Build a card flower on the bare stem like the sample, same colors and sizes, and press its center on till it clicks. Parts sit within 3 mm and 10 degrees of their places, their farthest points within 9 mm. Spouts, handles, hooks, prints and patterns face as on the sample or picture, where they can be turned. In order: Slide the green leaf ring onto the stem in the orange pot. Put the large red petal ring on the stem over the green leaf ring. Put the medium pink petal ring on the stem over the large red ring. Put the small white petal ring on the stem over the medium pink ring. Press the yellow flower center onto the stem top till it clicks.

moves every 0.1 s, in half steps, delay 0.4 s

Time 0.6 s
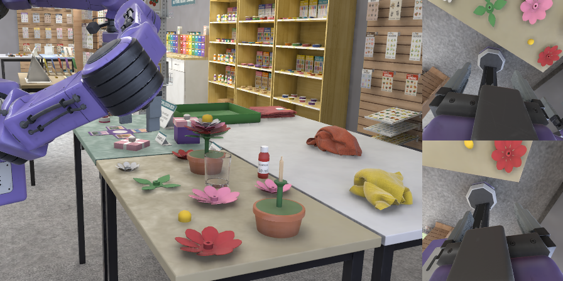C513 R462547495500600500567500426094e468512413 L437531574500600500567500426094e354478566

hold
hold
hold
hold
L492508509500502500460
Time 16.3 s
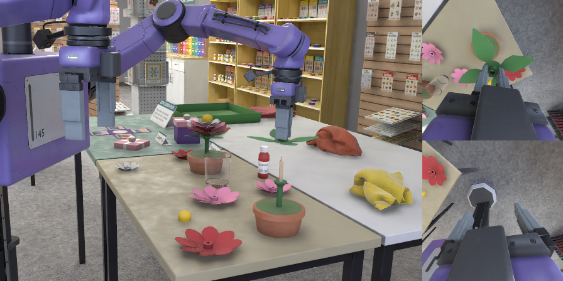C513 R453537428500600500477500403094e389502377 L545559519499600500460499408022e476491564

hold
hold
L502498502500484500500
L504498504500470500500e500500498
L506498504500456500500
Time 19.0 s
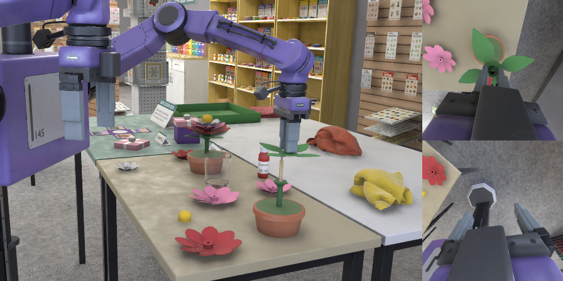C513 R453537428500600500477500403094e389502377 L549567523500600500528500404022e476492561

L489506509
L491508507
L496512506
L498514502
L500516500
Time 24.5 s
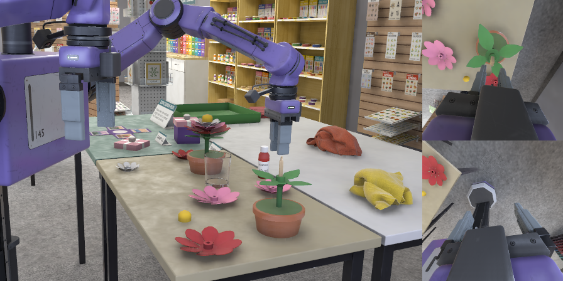C513 R453537428500600500477500403094e389502377 L543568524500600500530500405029e474488564

L381544426
L389564430
L398580435
L414602446
L429616455e514526441
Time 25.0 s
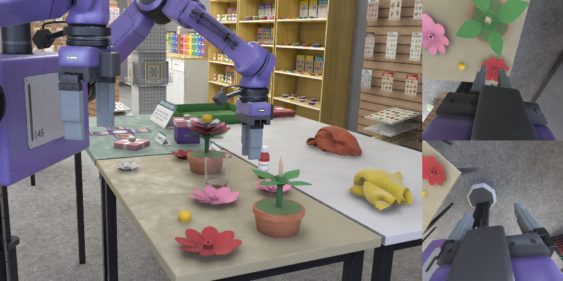C513 R453537428500600500477500403094e389502377 L523569511501600500530500405029e466479561

L446628466e526542442
L462632475e534552442
L475624486e534556448
L484610493e531554456
L492586497
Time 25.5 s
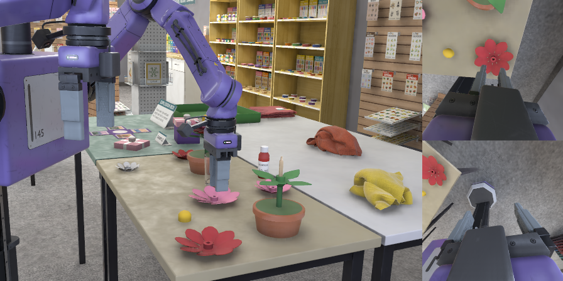C513 R453537428500600500477500403094e389502377 L505587500500600501530500405029e463478551

L496564500
L498538500
hold
hold
hold
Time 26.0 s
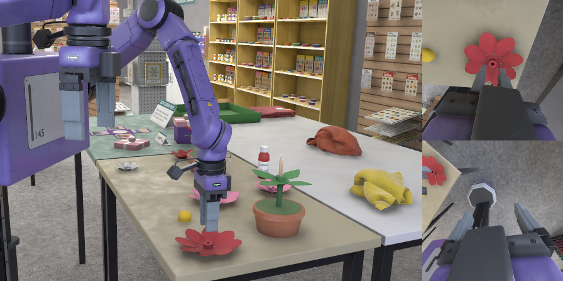C513 R453537428500600500477500403094e389502377 L501608497500600500530500405029e469488541

hold
L500512500
L500524500
L500534500
L498534500
L498524500
hold
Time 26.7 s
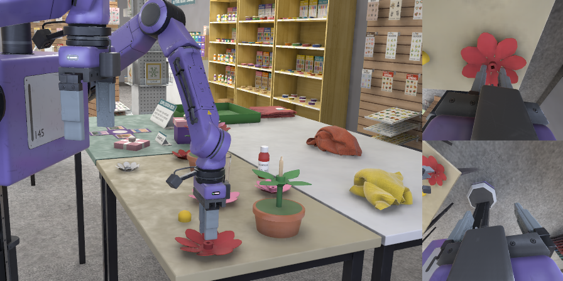C513 R453537428500600500477500403094e389502377 L501612497500600500530500405029e471491539

hold
L500502500500500500490
hold
hold
hold
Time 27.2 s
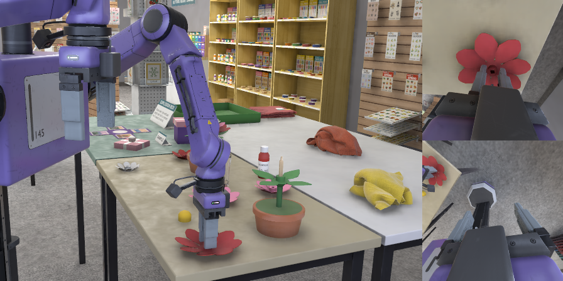C513 R453537428500600500477500403094e389502377 L501617497500600500530500405029e472494537

L500498500500500500496
L500482502
L502462502
L502426502500506500500
L502398502500512500500
L506372504500520500500e470434562
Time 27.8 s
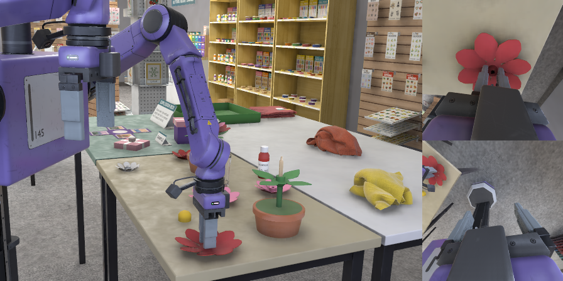C513 R453537428500600500477500403094e389502377 L501617497500600500530500405022e472494537

L512356507500526500500e469434572
L521350514500532500500e472442580
L531350520502534502500e474452580
L544356529502536502500e480466579
L557364538502538502500e489480575
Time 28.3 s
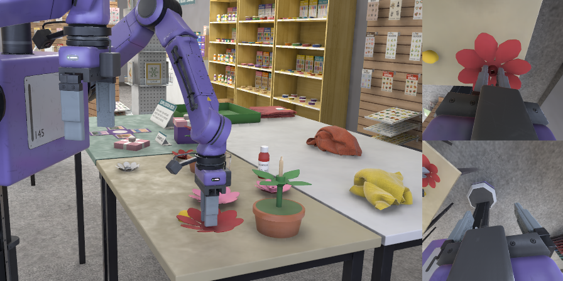C513 R453537428500600500477500403094e389502377 L501601498500600500524500403022e468486542

L577384549500538500500
L592406559500538500500
L609440570500536500500
L621466577500536500500
L625488581502534500500
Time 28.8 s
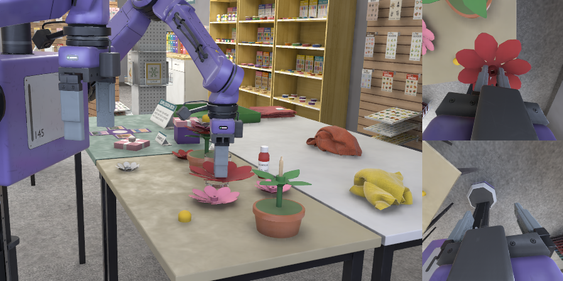C513 R453537428500600500477500403094e389503377 L508574502500600500501500400022e463477558

L623498581502530500500
L611506574502526498500e545558517
L594510563500520498500
L569516545
L544520529500508498500
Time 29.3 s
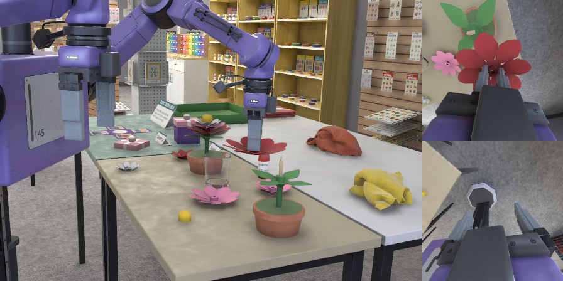C513 R453537428500600500477500403094e389503377 L529564515499600500477500403022e468482567

L525516516
hold
hold
hold
hold
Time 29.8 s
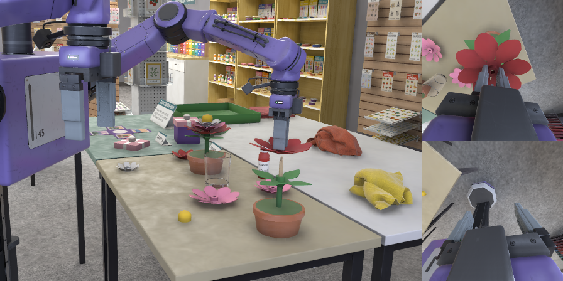C513 R453537428500600500477500403094e389502377 L545566525500600500466500406022e476491569

hold
L498504500
L496508500
L496512500
L498514500
L498516500
L500516500
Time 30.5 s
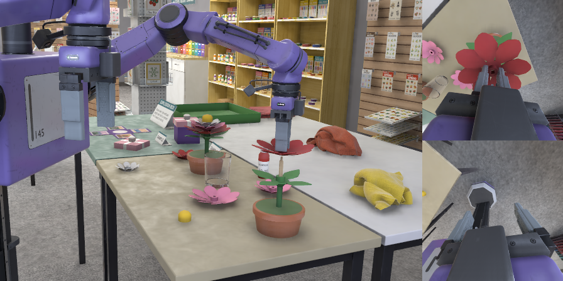C513 R453537428500600500477500403094e389502377 L546567526500600500466500406022e476492569

L500516500
L500514500
L500514502
L500514502
L500516502
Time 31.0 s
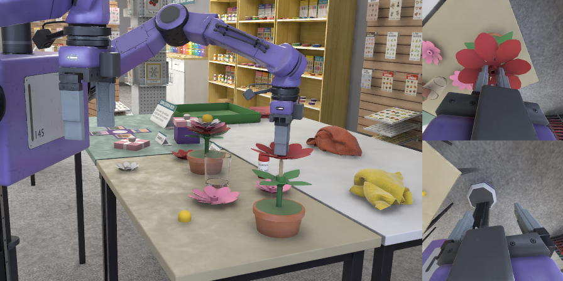C513 R453537428500600500477500403094e389502377 L545570526500600500466500406022e477493569

L500516500
L500516500
L500514500
L500514500
L500514500
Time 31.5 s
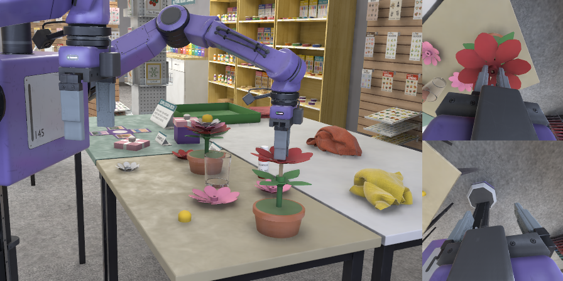C513 R453537428500600500477500403094e389502377 L545572526500600500466500406022e477494569

L500516500
L500516500
L500516500
L500514500
L500514500
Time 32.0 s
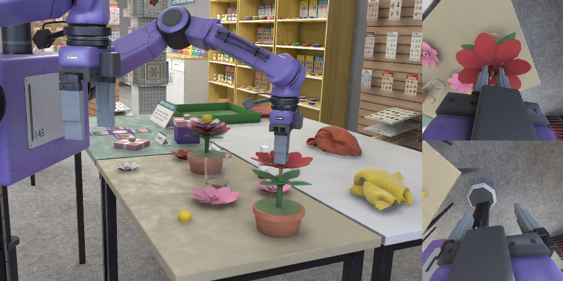C513 R453537428500600500477500403094e389502377 L545575526500600500466500406022e478495569

L500514500
L500516500
L498516500
L498516500
L500516500
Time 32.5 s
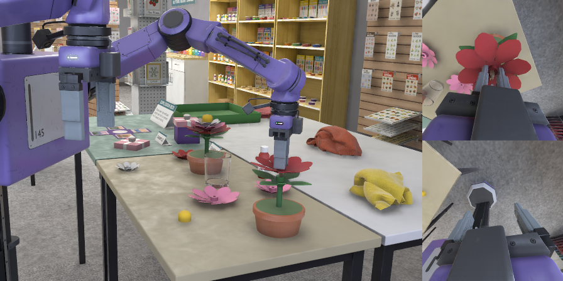C513 R453537428500600500477500403094e389502377 L545578526500600500466500406022e478496569

L500514500
L500514500
hold
L500500500
hold
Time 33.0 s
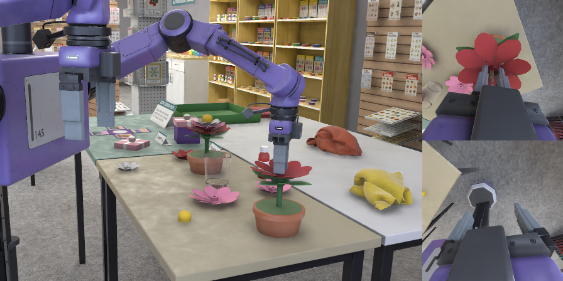C513 R453537428500600500477500403094e389502377 L545581526500600500466500406022e479497569

hold
hold
hold
hold
L500500500500500500510
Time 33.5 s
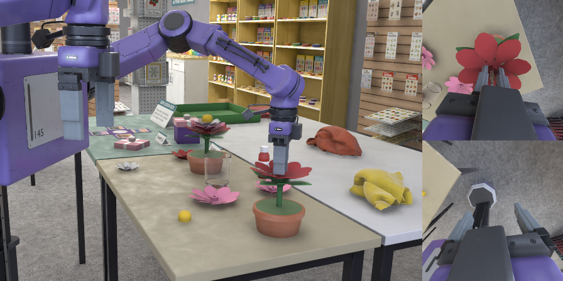C513 R453537428500600500477500403094e389502377 L545582526500600500466500406022e479497568

L500500500500500500504
hold
L500486500
L498470500500500500503
L500448500
L498432500
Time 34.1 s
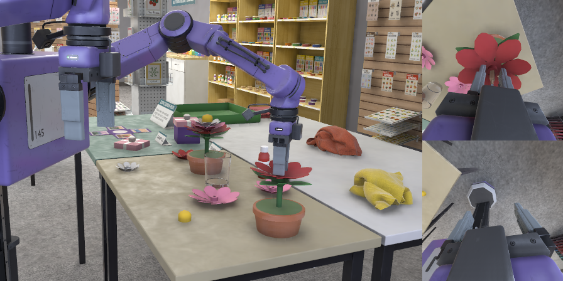C513 R453537428500600500477500403094e389502377 L545582526500600500466500406032e479497568

L500432506
L501442512
L503460536
L508474563500504500500
L509484597500508500500e489498565
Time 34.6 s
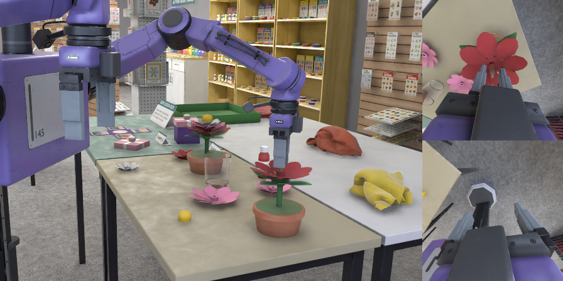C513 R453537428500600500477500403094e389502377 L545576526500600500466500406029e478495569

L511492623500512500500
L512500641500516502500
L514506649500518502500
L514514649500520500500
L514522649500520500500e484530579
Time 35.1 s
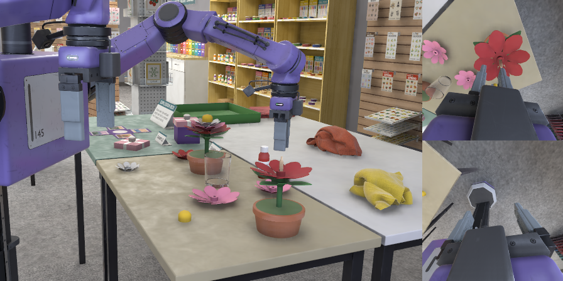C513 R453537428500600500477500403094e389502377 L546567533501600500464501407029e475491573

L514532645500520500500e487538573
L514542645502520500500e491546568
L512558639502522500500
L513572633502522500500
L512588619500520500500
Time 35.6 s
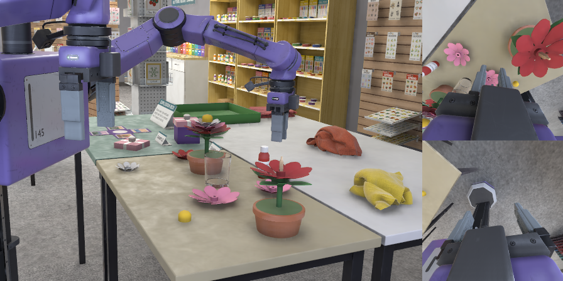C513 R453537428500600500477500403094e389502377 L549569561500600500454500411029e472494590

L509604605500520500500
L508618585500518500500
L506628565502516498500
L505624542502514498500
L502614526502512498500
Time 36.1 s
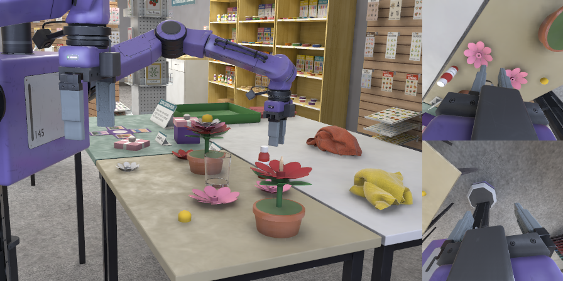C513 R453537428500600500477500403094e389502377 L551580587500600500442500419029e471504601

L501592512
L500570504
L500544500
L500524498
hold
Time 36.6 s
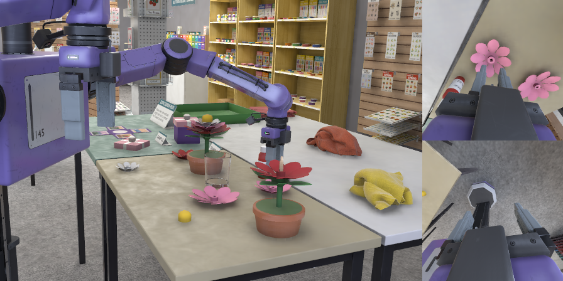C513 R453537428500600500477500403094e389502377 L552602600499600500433500425029e475516602

hold
L500500500
hold
hold
L500508502
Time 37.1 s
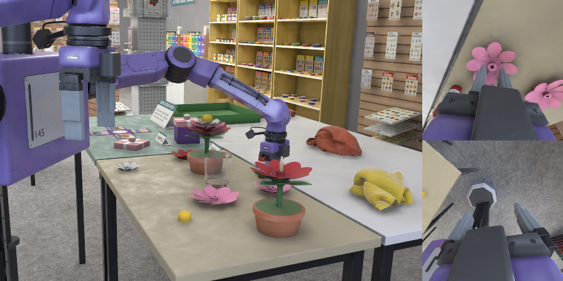C513 R453537428500600500477500403094e389502377 L552612600500600500432500427029e477521600

L498520502
L498530502
L498534500
L500528500
L500516500
hold
L500500500500500500490
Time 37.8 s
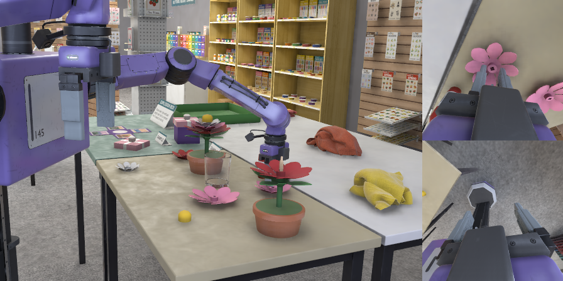C513 R453537428500600500477500403094e389502377 L552615600500600500432500427029e477522600

hold
hold
L500486500e495496508
L500466500500500500497e489484513
L500432498500498500500e483466519
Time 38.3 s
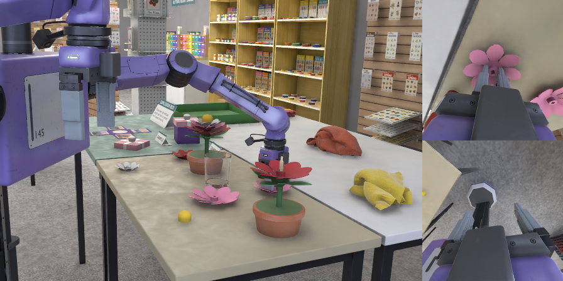C513 R453537428500600500477500403094e389502377 L552618600500600500432500427021e478524599

L498400494500496500500
L497374482500492500500
L496360470500490500500
L493356451500488502500
L492358435500486502500
L492370415500484502500e485432481
